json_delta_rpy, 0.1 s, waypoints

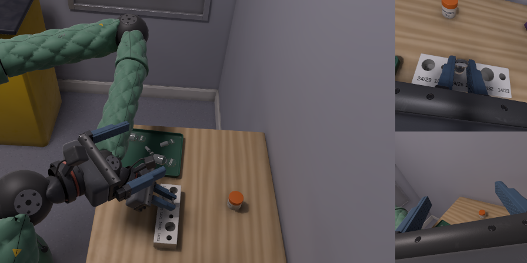R 658 -158 409, 79 60 -12, 60 -80 -4, 110. L 729 -55 60, 81 -6 -59, -8 -100 -1, 21. Camera 698 -588 955, 9 66 -75, 99 -2 11

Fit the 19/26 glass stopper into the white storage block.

{"right": {"position": {"x": 0.0, "y": 0.3, "z": 0.2}, "rotation": {"roll": -0.1, "pitch": 0.0, "yaw": 0.0}}, "left": {"position": {"x": -0.4, "y": -0.5, "z": -4.5}, "rotation": {"roll": -0.7, "pitch": 0.1, "yaw": 0.0}, "grip": 0.00}}
